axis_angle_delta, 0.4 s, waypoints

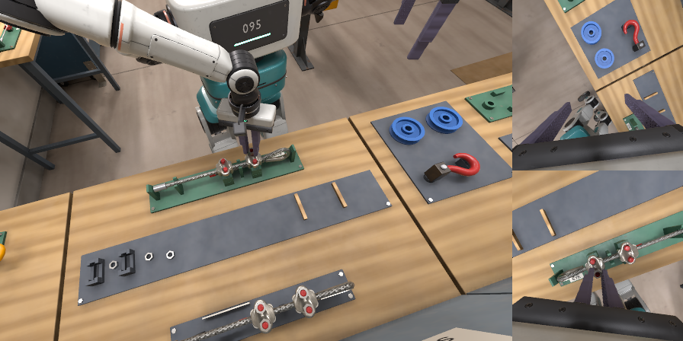R 328 -98 96, 0 0 -100, -62 -79 0, 18. L 326 327 300, 0 0 -100, 88 -47 0, 128. Base. Camera 683 -216 646, -46 16 -87, 42 91 -5

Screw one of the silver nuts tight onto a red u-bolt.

right position: 0.0 0.1 0.0; rotation: 0.01 0.00 1.00 11.5; gripper: 2.8
left position: 0.0 0.0 0.0
base: 0.0 0.0 0.0
